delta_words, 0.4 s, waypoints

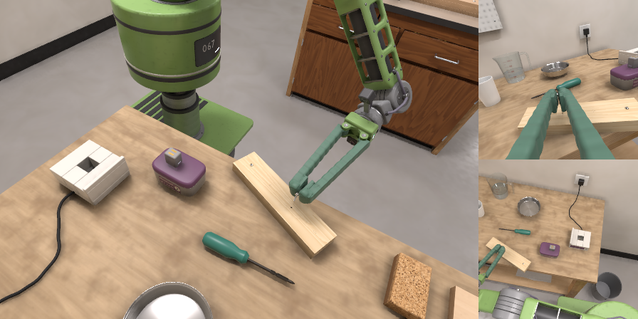R 164 487 335, -69 27 -68, -69 5 72, 2. Camera 1471, 5 76 64, 100 -6 0

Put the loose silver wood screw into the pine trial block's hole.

R down 21 tipaway 0 close 2
